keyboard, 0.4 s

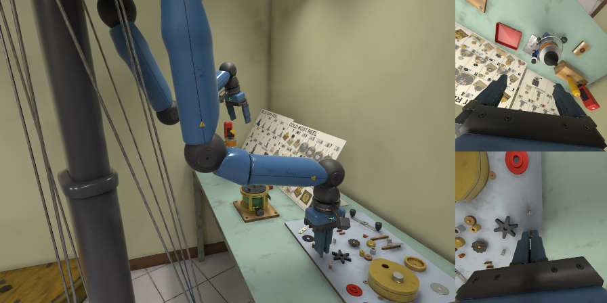R 250 486 640, 0 100 0, -95 0 -31, 8. L 52 224 1235, 23 96 18, -62 0 79, 94. Base. Camera 527, -1 30 96, 100 3 0

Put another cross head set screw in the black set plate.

R> a25 r33 w40 q8 x2
